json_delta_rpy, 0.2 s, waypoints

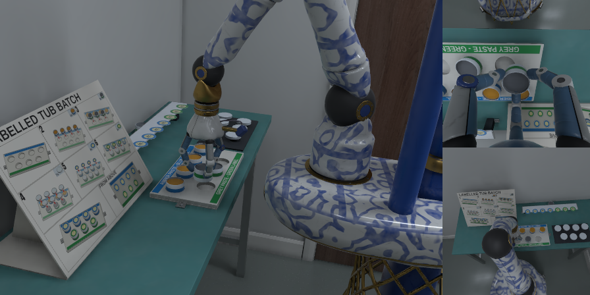R 390 24 78, 0 1 -100, 55 84 1, 42, tips 0 -29 146, 25 14 146, -25 14 145. Base. Camera 190 1014 578, 14 -91 -40, -98 -18 6

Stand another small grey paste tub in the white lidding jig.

{"arm": {"position": {"x": -4.3, "y": -28.0, "z": -0.2}, "rotation": {"roll": -0.4, "pitch": 0.2, "yaw": 0.0}, "grip": 0.19, "thumb": {"thumb_x": 0.0, "thumb_y": 15.1, "thumb_z": -6.0}, "index": {"index_x": -19.1, "index_y": -10.9, "index_z": -9.0}, "middle": {"middle_x": 19.0, "middle_y": -11.0, "middle_z": -9.0}}}
